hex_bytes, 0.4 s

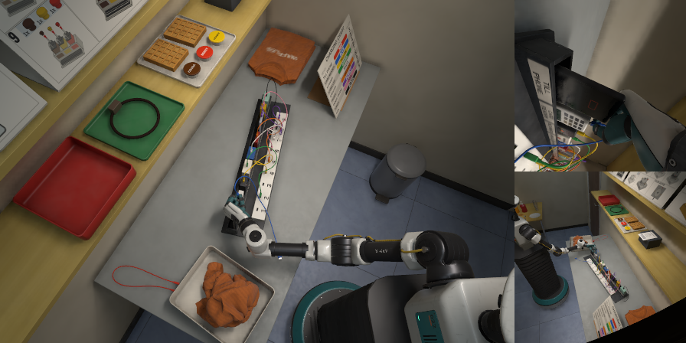R -52 1208 500, 16 30 94, -99 0 17, 0, tips 15 39 124, 20 54 127, 6 45 63, -10 43 56, -22 42 51. Base. Camera 1352, 2 89 45, 100 -2 0

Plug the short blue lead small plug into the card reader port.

805807806800800800FFF8098347EE80F7CB7DA800800800800800800800800800800800800
